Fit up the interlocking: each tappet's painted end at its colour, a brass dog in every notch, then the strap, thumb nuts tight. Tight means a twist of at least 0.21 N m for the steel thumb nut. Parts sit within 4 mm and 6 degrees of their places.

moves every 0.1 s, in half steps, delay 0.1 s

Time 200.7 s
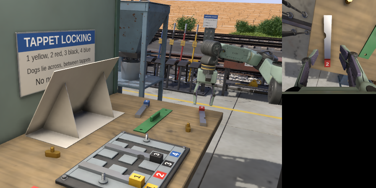C516 R581597555499600500402499518062e662552592

R500500500
hold
R500502500500500500480
R501518498
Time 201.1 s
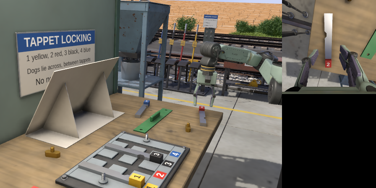C516 R581597555500600500402500518061e662552592

R501534498
R501542498
R502542500500502498500
R502538500
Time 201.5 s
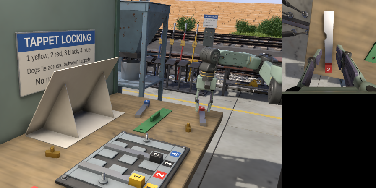C516 R581605555500600500402500518042e663556593

R500528498
R500516500
hold
hold
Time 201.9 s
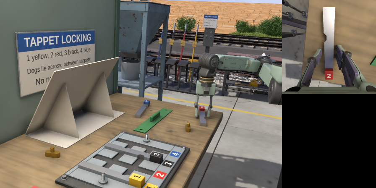C516 R581610555501600500402501518042e663558593

R500498500500500500460
R500498500500500500460
R500500500500500500460
R500500500500500500463
hold
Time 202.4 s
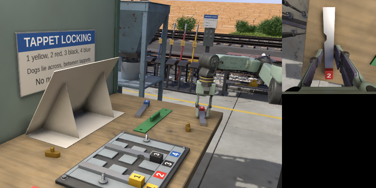C516 R581609555501600500402501518026e663558593

hold
hold
hold
hold
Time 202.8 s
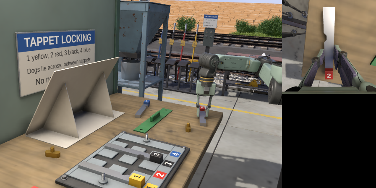C516 R581609555501600500402501518026e663558593

hold
R500480500
R498456500
R495428497501502504500
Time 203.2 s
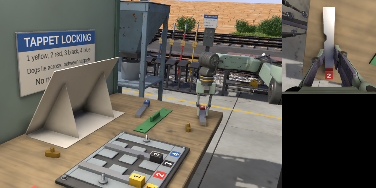C516 R581605555501600500402501518026e662556593

R487408489500506508500
R466410472500518516500
R445426454501530527500
R429444442499540535500
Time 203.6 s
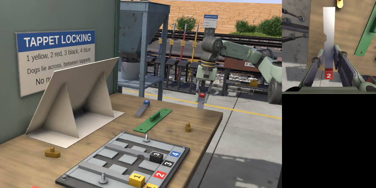C516 R574588549488599501406489531026e659546592

R419458434494544541500
R415468427490546542500
R414474421487546538500
R417480418484542533500
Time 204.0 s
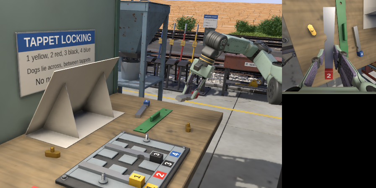C516 R556581534461592505429467562026e647537590

R418484414481542530500e399476485
R423486410479540522500e378494482
R424490406477538516500e359512472
R428494405480536509500e361504457
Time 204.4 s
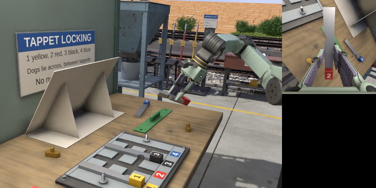C516 R539579514448586506458469585026e621534585

R431496402479536505500e364506444
R435498399479534499500e367512433
R439504400480532493500e383506423
R443506397479532489500
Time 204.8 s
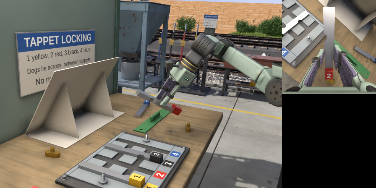C516 R524579492452587506482483597026e592535570

R444506397482532486500
R446508394483532482500
R450512395484532477500
R453514397485532475500
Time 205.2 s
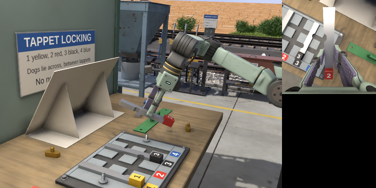C516 R513582470467594504505497600026e573535548

R453512397487530474500
R454514402490528478500
R458518408493528479500
R463522419495526481500
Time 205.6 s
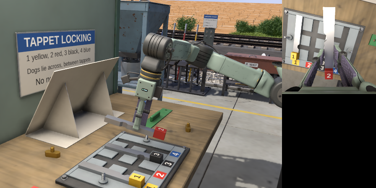C516 R503586448487599502528502596026e561539521

R465524428496522483500
R473530445497518486500
R481536459498514490500
R488540478499508496500
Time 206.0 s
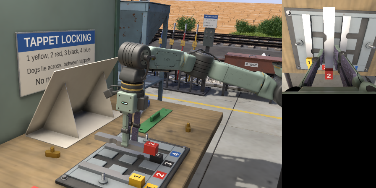C516 R497593435499600500542500591026e558546500

R494538493
R498534500500500500500
R500528502
R500514502
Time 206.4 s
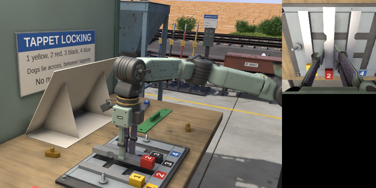C516 R496602434499600500543500590026e557550500

hold
R502494500
hold
hold
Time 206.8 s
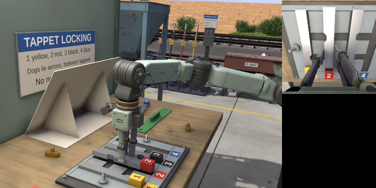C516 R496603434499600500543500590026e557550500

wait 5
R501496504500500498500
R501498504
R500500502
R502500500
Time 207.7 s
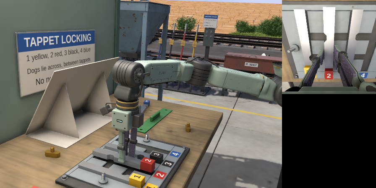C516 R496603434500600500543500590026e557551500

R502502500
R500504500
R500504500
R500504500
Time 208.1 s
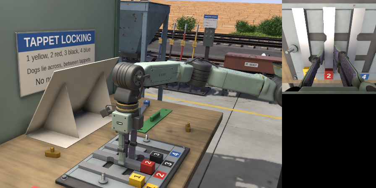C516 R496605434500600500543500590026e557551501

R500504500
R500502502
hold
hold
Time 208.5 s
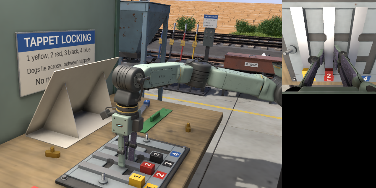C516 R496606434500600500543500590026e557552501

hold
R502500500500500500510
R502500500500500500509
hold
hold
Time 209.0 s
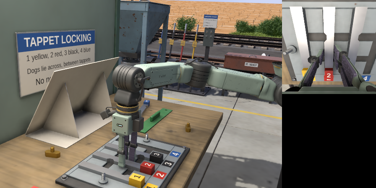C516 R496606434500600500543500590035e557552501

hold
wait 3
R498502500
hold
R500502500
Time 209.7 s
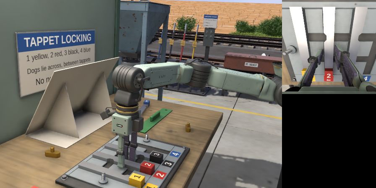C516 R496607434500600500543500590035e557552501

hold
hold
R500480500
R500458502
R507436513501504504500
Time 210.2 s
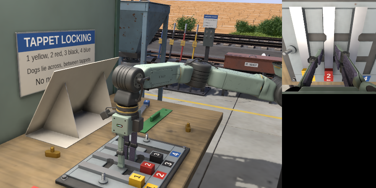C516 R496604434500600500543500590035e557550501

R516430529500508508500
R527440557498514517500
R539460579498522525500
R547474595497526530500
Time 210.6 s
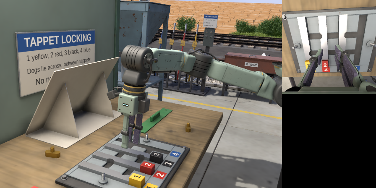C516 R500591443490600500550505587035e560541519

R553484600495526530527
R553492602493526529500e559480633
R551496602492526527500e559510625
R548496605490528525500e568516619
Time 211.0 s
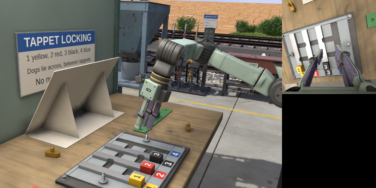C516 R512588465467594501563521575042e573537549

R542494609489528523500e578510612
R539494610488528519500
R533498613486528516500
R527500615484528510500
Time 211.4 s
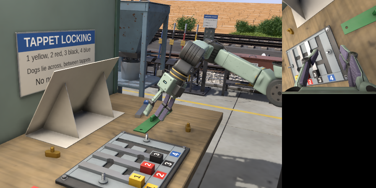C516 R521586488451587501571539558062e592540572

R522500616485528504500
R513500616485528500500
R507500616484528496500e589516547
R501502615483528490500e577510534
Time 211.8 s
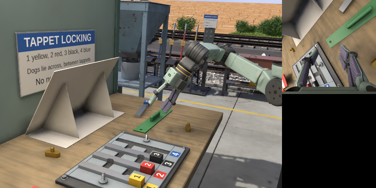C516 R525586513449586501580547537062e612545586

R493504617483530484500e555512523
R487506617486530479500e530514513
R480506615487530474500
R475508610488530470500
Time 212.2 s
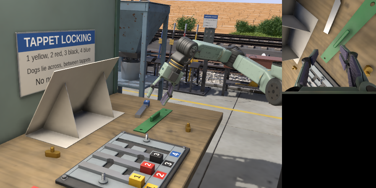C516 R523587539461592500591539512062e620548589

R472510606492530467500
R470510599494528469500
R470514592496528470500
R474520583499526471500
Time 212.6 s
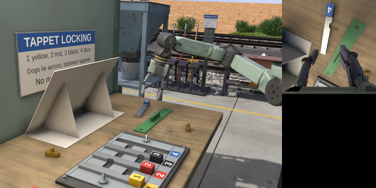C516 R517589562484599499598516489062e611546586

R478524568500520477500
R483528548502514485500
R490528525502508491500
R496518509
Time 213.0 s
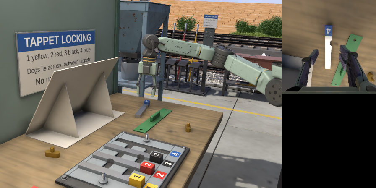C516 R513595575499600499597500476062e602548582

R499506502
hold
hold
hold
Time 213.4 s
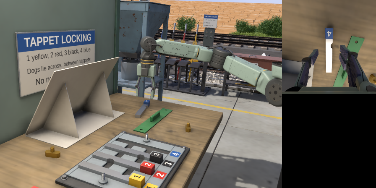C516 R513596575500600499597500475062e602548582

R500518500500500500480
R500538500
R502548500502502500500
R501546498
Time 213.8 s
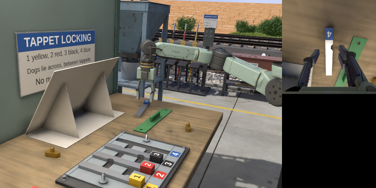C516 R513603575500600500597500475048e603551582

R500538498
R500528500
R500516500
hold
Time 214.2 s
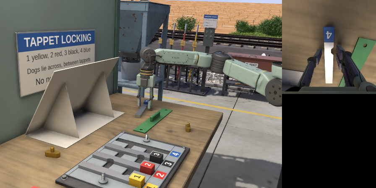C516 R513609575500600500597500474042e603554583

R500500500
R500500500500500500460
R500500500500500500460
R500500500500500500460
hold
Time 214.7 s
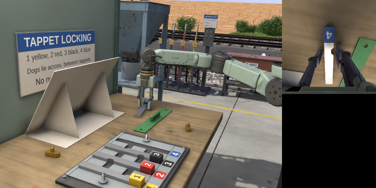C516 R513609575500600500597500474032e603554583

hold
hold
hold
hold
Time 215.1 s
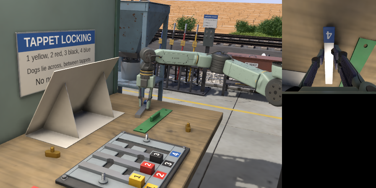C516 R513609575500600500597500475026e603554583

hold
hold
R500478500
R500454500500500500500
R500420494499494504500
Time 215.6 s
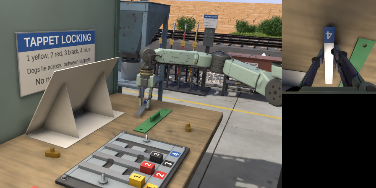C516 R513606575501600501597500474026e603552583

R501400487500484506500e505464495
R501408473503468512500
R499428457504450517500
R501448448505440519500
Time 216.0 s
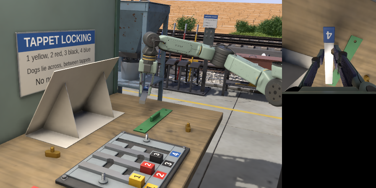C516 R513588570492600502600508498026e606545583

R500462444507438521500
R501472446511440520500
R501476446514440521500
R501478448516442521500
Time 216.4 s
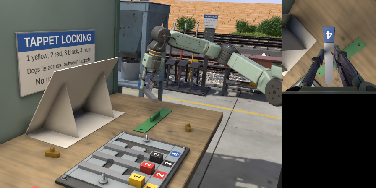C516 R513581558475597504587521545026e611544585

R501478448517442518500
R501478446519442518500
R501478446523444519500
R501478448525446518500
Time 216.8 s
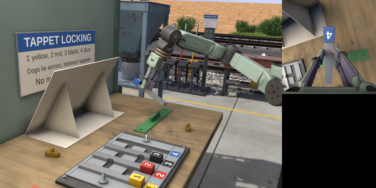C516 R513578546459591505555521581026e614544586

R501478448527446516500
R501480446531444515500
R503482446532444512500
R503484446533446508500
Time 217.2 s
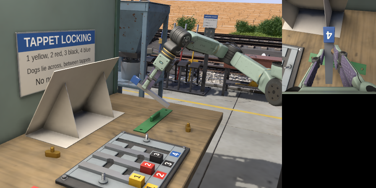C516 R513574534447585505514503599026e614543586

R503488446533448506500
R503490446534448504500
R504492443535448501500
R504494443537448499500
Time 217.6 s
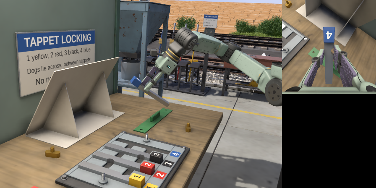C516 R513573522443582505475477594026e611539583

R504498443538446496500
R502500444537446492500
R502502444535448491500
R504504443534446487500e455492470
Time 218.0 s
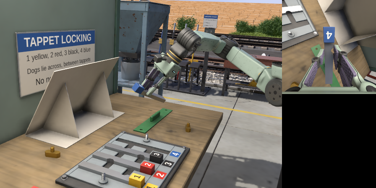C516 R513574510445583505439456566026e603534577

R505504447533446485500e443518471
R504508445531444484500e442518467
R503512446528446480500e451502463
R504514445528444478500
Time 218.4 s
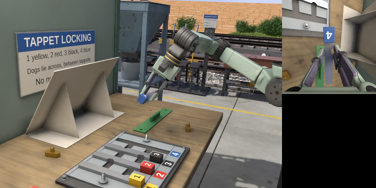C516 R514576498455589503414455524026e591536570

R505512447526446479500
R505512449521444478500
R505512447519442479500
R505514447517442479500
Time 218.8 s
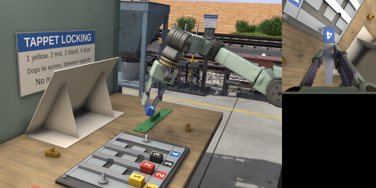C516 R515580486470595502407471478026e581536560

R505514447515440480500
R503514448513440478500
R505516449511442479500
R505520447507440480500e464512449
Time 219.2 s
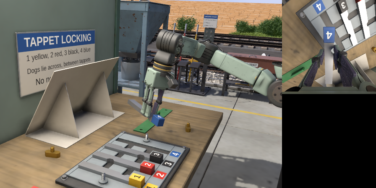C516 R516584475486599501424490436026e572539549

R505526447506440482500e466516449
R503536456502448485500e471526458
R504542466501460487500e477528469
R502542483500478494500
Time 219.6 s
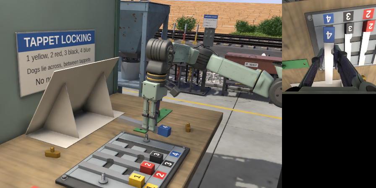C516 R516593465499600500453500412026e566544540

R502540491500492498500
R501536498
R500530500
R500514502500500502500
